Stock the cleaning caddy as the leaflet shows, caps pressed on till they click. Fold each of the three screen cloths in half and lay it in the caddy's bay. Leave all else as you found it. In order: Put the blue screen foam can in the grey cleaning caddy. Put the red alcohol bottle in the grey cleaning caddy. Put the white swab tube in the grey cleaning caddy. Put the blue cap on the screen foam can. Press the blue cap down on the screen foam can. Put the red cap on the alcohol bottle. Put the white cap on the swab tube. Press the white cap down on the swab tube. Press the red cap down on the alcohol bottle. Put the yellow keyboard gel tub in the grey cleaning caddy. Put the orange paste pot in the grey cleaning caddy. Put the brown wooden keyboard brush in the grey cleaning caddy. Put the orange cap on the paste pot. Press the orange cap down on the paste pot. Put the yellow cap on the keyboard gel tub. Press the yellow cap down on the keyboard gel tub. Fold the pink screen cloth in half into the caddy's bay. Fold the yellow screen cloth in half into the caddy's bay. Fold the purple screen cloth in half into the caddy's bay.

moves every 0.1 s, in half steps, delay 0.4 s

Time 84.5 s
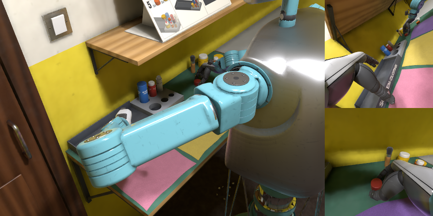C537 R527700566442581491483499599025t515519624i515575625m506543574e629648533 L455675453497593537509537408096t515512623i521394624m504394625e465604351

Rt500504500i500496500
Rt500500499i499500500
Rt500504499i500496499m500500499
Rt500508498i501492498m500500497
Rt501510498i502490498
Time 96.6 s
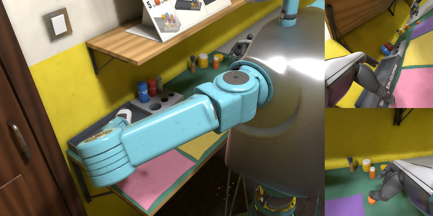C537 R571682582442581491484499599028t515517624i515576625m507544574e657604537 L455675453497593537509537408096t515512623i521394624m504394625e465604351

R524504521
R557512546
R577518560
R579518564e526532477 Le500498500
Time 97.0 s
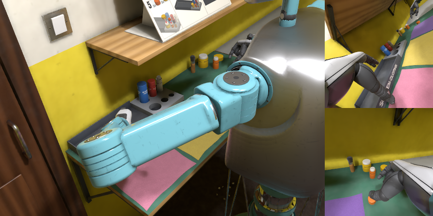C537 R570682582442581491484499599028t515517624i515576625m507544574e657604537 L456675453497593537509537408096t515512623i521394624m504394625e465604351

R573518560500500498500e518532484 Le500498500
R571520561
R567530557e494524503
R551528547e487516509
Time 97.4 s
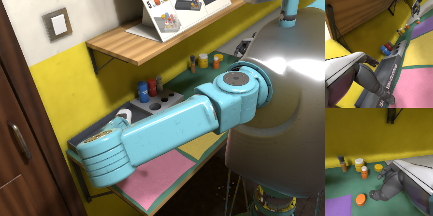C537 R580684590442581491483499599027t516518624i515575625m507544574e658601537 L455675453497593537509537408096t515512623i521394624m504394625e465604351

R530528539e476516517
R505542528e468528524
R486538520e468520524
R478534504e470516519
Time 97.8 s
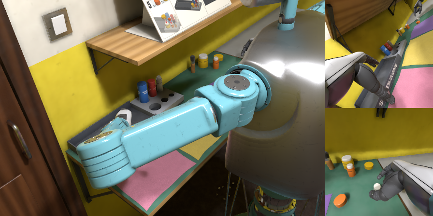C537 R590688598443582490484501599026t516518624i515575625m507544574e659604536 L455675453497593537509537408096t515512623i521394624m504394625e465604351

R481528496
R487526493500500500500
R488518497
R490512499
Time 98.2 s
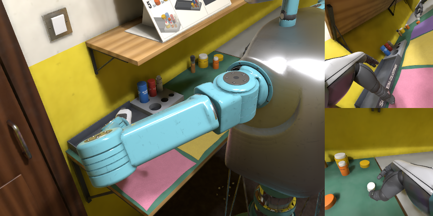C537 R592694602442581491483500599026t516518624i515575625m507544574e654607540 L455675453497593537509537408096t515512623i521394624m504394625e465604351

R496506500
hold
hold
R502500500
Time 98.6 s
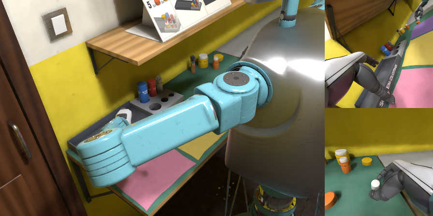C537 R589699602442581491483499599026t516518624i515575625m507544574e650610542 L455675453497593537509537408096t515512623i521394624m504394625e465604351

R502500502t500502500i500498500
R502500502t500505500i500496500
Ri500496500
Rt500504500i500496500
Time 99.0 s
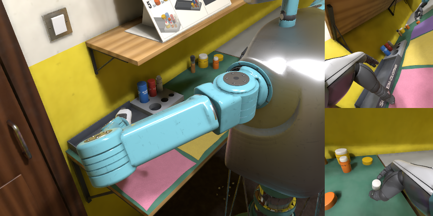C537 R588700602442581491483499599026t516518624i515575625m507544574e649611542 L455675453497593537509537408096t515512623i521394624m504394625e465604351

Rt500504500i500496500
Rt499504500i499496500
Rt499504500i499496500
Rt500504500i500496500
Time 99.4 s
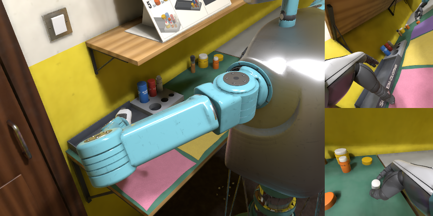C537 R588700602442581491483499599020t516523624i516571625m507544574e649611542 L455675453497593537509537408096t515512623i521394624m504394625e465604351

Rt500504500i500495500
Rt500504500i500495500
Rt500502499i500497499
Rt500506498i501494498m500500498
Rt501510497i502490497m500500497
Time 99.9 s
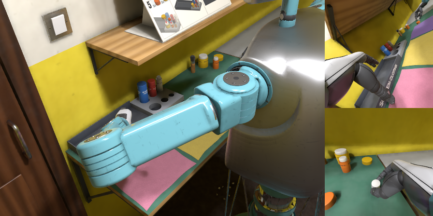C537 R588700602442581491483499599014t515527624i515567625m507544574e649611542 L455675453497593537509537408096t515512623i521394624m504394625e465604351

hold
Rt501510498m500500497
Rm500500497
Rm500500497
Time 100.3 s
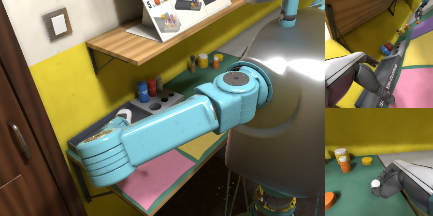C537 R588700602442581491483499599012t515527624i515565625m507544574e649611542 L455675453497593537509537408096t515512623i521394624m504394625e465604351

Rm500500497
hold
Rm500500497
hold
Rm500500497e506504495
hold
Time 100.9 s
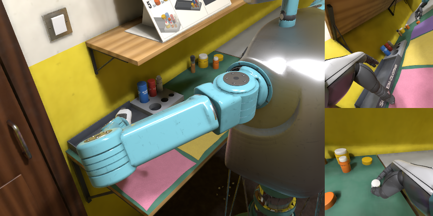C537 R588700602442581491483499599011t515529624i516565625m507544568e649611542 L455675453497593537509537408096t515512623i521394624m504394625e465604351

Rm500501497e507512493
hold
Re507508491
R500498500
hold
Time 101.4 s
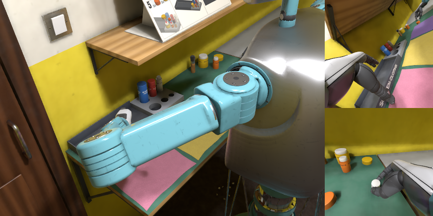C537 R589700602442581491483499599011t515529624i516565625m507544565e650611542 L455675453497593537509537408096t515512623i521394624m504394625e465604351

hold
Re509514491 Le502500500
Re513518489
Re515520486
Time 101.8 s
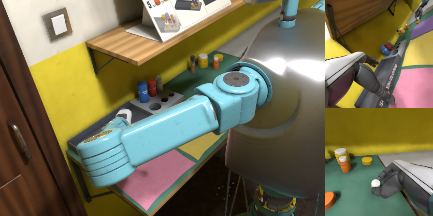C537 R589700602442581491483499599011t515529624i516565625m507545563e651613541 L455675453497593537509537408096t515512623i521394624m504394625e465604351

Re516524484
Re518526482
Re520528480
Re520530480
Re522532478
Re523534475
R500498500e525534475
R500494500e525530475 Le500498500
R500484498e522512479
R504472498e524496481
R498458498e519484486
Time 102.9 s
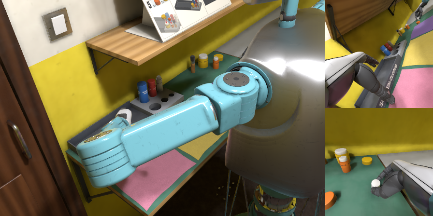C537 R589700602442581491483499599011t515529624i516565625m507545563e651613541 L455675453497593537509537408096t515512623i521394624m504394625e465604351

R487456491e515474494
R480460482
R469462473
R460466462e508472501
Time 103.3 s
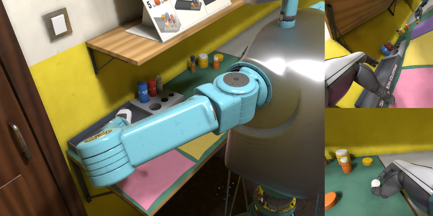C537 R588697601442581491483499599011t515529624i516565625m507545563e654613538 L456675453497593537509537408096t515512623i521394624m504394625e465604351

R455468455e502472502
R444466450e498476504
R444462452e500480502
R453470453e500492500
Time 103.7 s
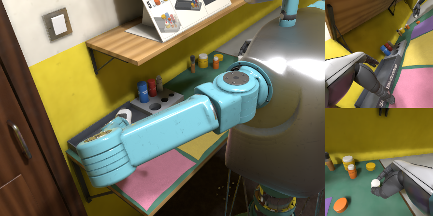C537 R584689598442581490483500598011t515529624i516565625m507545563e657608537 L455675453497593537509537408096t515512623i521394624m504394625e465603351

R457476458
R462480468
R474486479
R484492486
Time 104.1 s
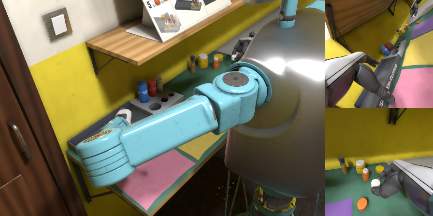C537 R574682588442581491483499599011t515529624i516565625m507545563e657604538 L455675453497593537509537408096t515512623i521394624m504394625e465604351

hold
R498500498
hold
hold
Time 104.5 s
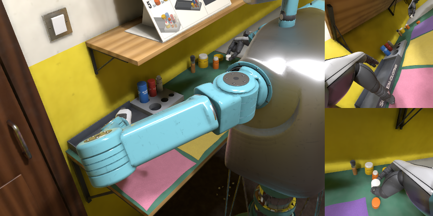C537 R566678581442581491483499599011t515529624i516565625m507545563e657604538 L455675453497593537509537408096t515512623i521394624m504394625e465604351

hold
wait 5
Re500500500
Re500500500
Re500500500
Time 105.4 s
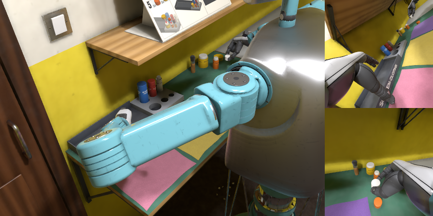C537 R565678580442581491483499599011t515529624i516565625m507545563e657605538 L455675453497593537509537408096t515512623i521394624m504394625e465604351

R502500502e525560473
Re530582463
Re535600450
Re532598444
Re517584452
Re500578462
R496498500e492582461
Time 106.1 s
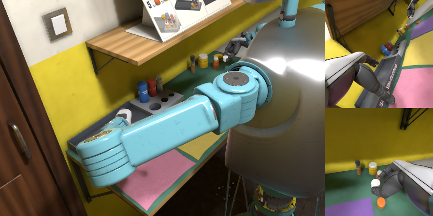C537 R563678579442581489482499598011t515529624i516565625m507545563e657610537 L455675453497593537509537408096t515512623i521394624m504394625e465604351

Rt502509498e483586458
Re475586454
Re465584454
Re455580455
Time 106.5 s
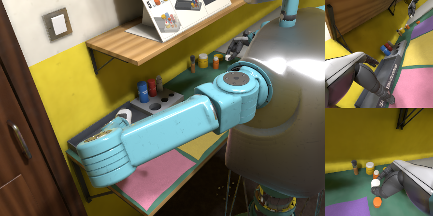C537 R565678581442581491483499599011t515529624i516565625m507545563e661628526 L455675453497593537509537408096t515512623i521394624m504394625e465604351

Re445578456
Re450562463
hold
R500500500
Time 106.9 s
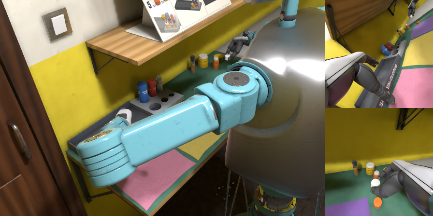C537 R565677580442581491483499599011t517529624i516565625m507545563e656646517 L455675453497593537509537408096t515512623i521394624m504394625e465604351

hold
hold
R491500493
R478498486
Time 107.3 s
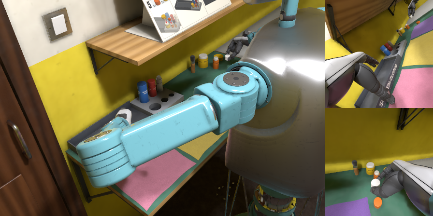C537 R565677580442581491483499599011t517529624i516565625m507545563e647658510 L455675453497593537509537408096t515512623i521394624m504394625e465604351

R461494476
R448492465498500500500
R435492455
R424492450498500498500
R420490446t500509498
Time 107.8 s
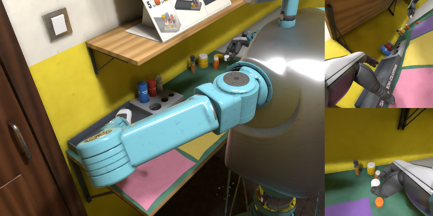C537 R563677579442581491483499599011t517529624i516565625m507545563e646659510 L455675453497593537509537408096t515512623i521394624m504394625e465604351

R418488447496500500500
R420490446
R420490446498500500500
R420490450498500500500
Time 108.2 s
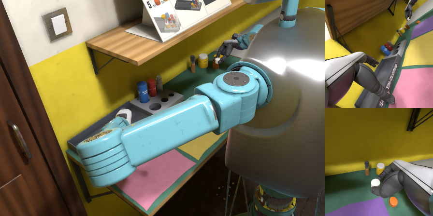C537 R550676570442581490483500599011t517529624i516565625m507545563e638663510 L456675453497593537509537408096t515512623i521394624m504394625e465604351

R419492457
R420494465
R421496472498498500500
R422498482
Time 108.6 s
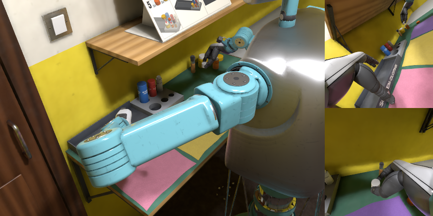C537 R533674559442581489484502599011t516529624i516565625m507545563e623668510 L455675453497593537509537408096t515512623i521394624m504394625e465604351

R420500489500500500500
R420500489e436486507
R422500488e446476524
R424500490e456468535
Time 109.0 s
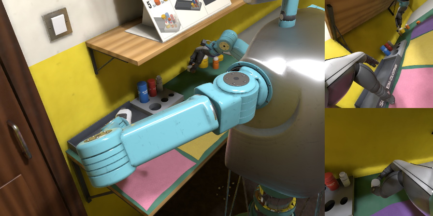C537 R516672552442581488483503599011t516529624i516565625m507545563e608669509 L455675453496593537509537408096t515512623i521394624m504394625e465604351

R431500493e455470529
R439500495e458474521
R449502494e466476518
R461502496e476478517
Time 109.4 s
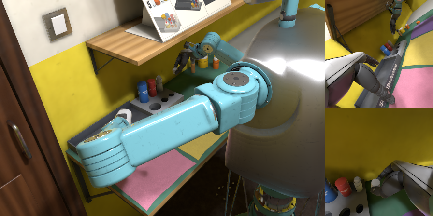C537 R499672549443581487483503599011t516529624i516565625m507545563e594666511 L455675453497593537509537408096t515512623i521394624m504394625e465604351

R474502499e483484512
R482500500e489488511
R488500499e495490511
Re499494508
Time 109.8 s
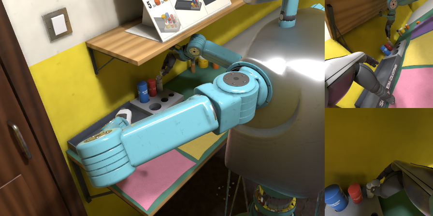C537 R486673548442581488483503599011t516529624i516565625m507545563e585660516 L455675453497593537509537408096t515512623i521394624m504394625e465604351

Rt499509497
hold
R500500500
hold
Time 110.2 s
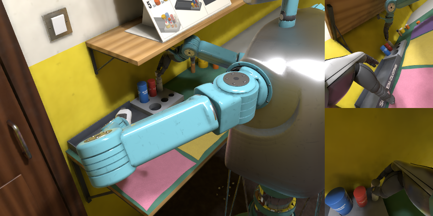C537 R482673548442581488483503599011t516529624i516565625m507545563e583657519 L455675453497593537509537408096t515512623i521394624m504394625e465604351

hold
R502502500
R502504500
R502506500
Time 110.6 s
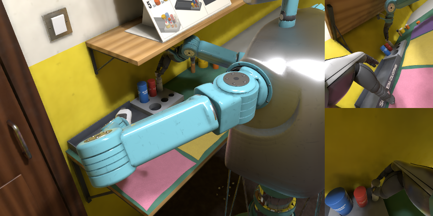C537 R482673548442581488483503599011t515529624i516565625m507545563e583657519 L455675453497593537509537408096t515512623i521394624m504394625e465604351

R500506500
R500508500
R500508500
R500510500
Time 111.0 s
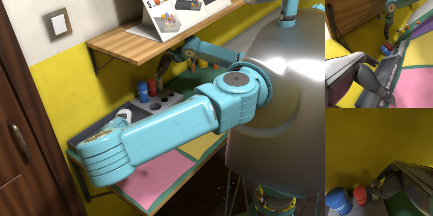C537 R482673548442581488483503599011t515529624i516565625m507545563e583657519 L455675453497593537509537408096t515512623i521394624m504394625e465604351

R500510500
R500510500t502509498
R500510500
R500508500
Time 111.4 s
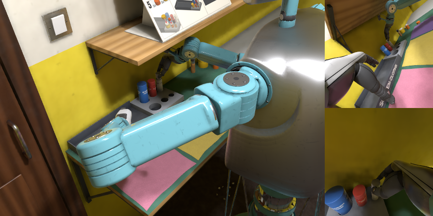C537 R482675548442581488483503599011t515529624i516565625m507545563e583658519 L455675453497593537509537408096t515512623i521394624m504394625e465604351

hold
hold
Rt500505499i500495499
R500500500t499500500i500499500
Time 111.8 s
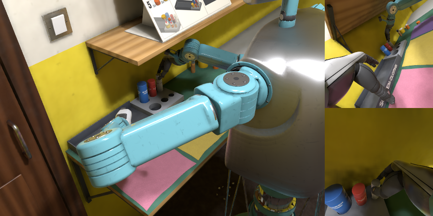C537 R482677548442581488483503599011t516529624i516565625m507545563e584658518 L455675453497593537509537408096t515512623i521394624m504394625e465604351

Rt500499500i500501500
Rt500498500i500502500
Rt500498500i500502500
Rt500497500i500503500
R500498500t500495500i500505500m500499504
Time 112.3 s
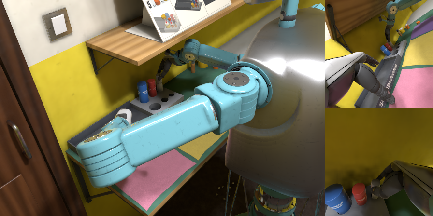C537 R482677548442581488483503599012t516528624i515565625m507545563e584658518 L455675453497593537509537408096t515512623i521394624m504394625e465604351

Rm500499506
hold
Rm499500506
Ri500501500m499500506
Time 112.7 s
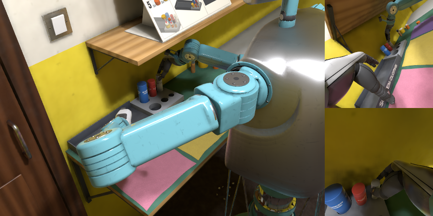C537 R482677548442581488483503599016t516526624i515568625m507545563e584658518 L455675453497593537509537408096t515512623i521394624m504394625e465604351

R500494500
R500488500502500500500
R500480500504500500500
R500476500506500501500m500500501
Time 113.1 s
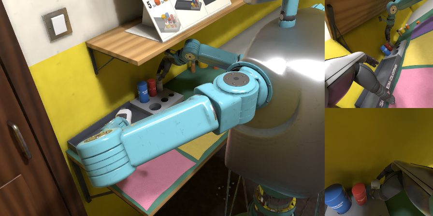C537 R482677548442581488483503599021t516522624i515572625m506544570e584658518 L455675453497593537509537408096t515512623i521394624m504394625e465604351

R500478500
R500486498504500500500
R500492500
R500498498500500500500
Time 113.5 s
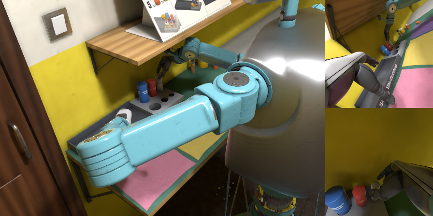C537 R482674548442581489483501599021t516522624i515573625m506544573e583658518 L455675453497593537509537408096t515512623i521394624m504394625e465604351

R500500500
hold
hold
Rt500504500i500496500
